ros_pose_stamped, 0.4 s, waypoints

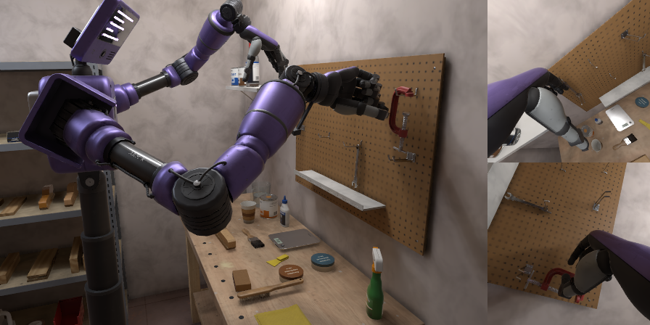R 962 -554 690, 78 -54 -31, 60 78 15, 18, tips 29 51 196, 30 113 198, 11 76 130, -17 70 116, -37 68 104. L 820 129 807, 0 0 -100, -100 0 0, 168, tips 26 18 216, 37 -182 218, 7 -183 219, -22 -184 213, -49 -181 180. Camera 177 -1476 811, 30 92 -24, 95 -32 -3
right_pose: {position: {x: 0.9618, y: -0.5537, z: 0.6898}, orientation: {x: 0.301, y: 0.752, z: -0.129, w: 0.572}}
right_gripper: {position: 0.0179}
right_thumb: {thumb_x: 0.0292, thumb_y: 0.0507, thumb_z: 0.1956}
right_index: {index_x: 0.0299, index_y: 0.1134, index_z: 0.1977}
right_middle: {middle_x: 0.0107, middle_y: 0.0760, middle_z: 0.1296}
right_ring: {ring_x: -0.0170, ring_y: 0.0703, ring_z: 0.1159}
right_little: {little_x: -0.0373, little_y: 0.0680, little_z: 0.1036}
left_pose: {position: {x: 0.8200, y: 0.1293, z: 0.8068}, orientation: {x: -0.707, y: 0.707, z: 0.002, w: 0.001}}
left_gripper: {position: 0.1680}
left_thumb: {thumb_x: 0.0263, thumb_y: 0.0185, thumb_z: 0.2162}
left_index: {index_x: 0.0369, index_y: -0.1824, index_z: 0.2183}
left_middle: {middle_x: 0.0070, middle_y: -0.1830, middle_z: 0.2192}
left_ring: {ring_x: -0.0219, ring_y: -0.1840, ring_z: 0.2127}
left_little: {little_x: -0.0491, little_y: -0.1807, little_z: 0.1800}

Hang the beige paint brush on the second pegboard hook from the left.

right_pose: {position: {x: 0.8671, y: -0.5173, z: 0.7103}, orientation: {x: 0.302, y: 0.752, z: -0.130, w: 0.571}}
right_gripper: {position: 0.0184}
right_thumb: {thumb_x: 0.0293, thumb_y: 0.0508, thumb_z: 0.1956}
right_index: {index_x: 0.0298, index_y: 0.1130, index_z: 0.1976}
right_middle: {middle_x: 0.0107, middle_y: 0.0762, middle_z: 0.1301}
right_ring: {ring_x: -0.0171, ring_y: 0.0703, ring_z: 0.1158}
right_little: {little_x: -0.0362, little_y: 0.0679, little_z: 0.1033}
left_pose: {position: {x: 0.8199, y: 0.1295, z: 0.8069}, orientation: {x: -0.707, y: 0.707, z: 0.001, w: 0.001}}
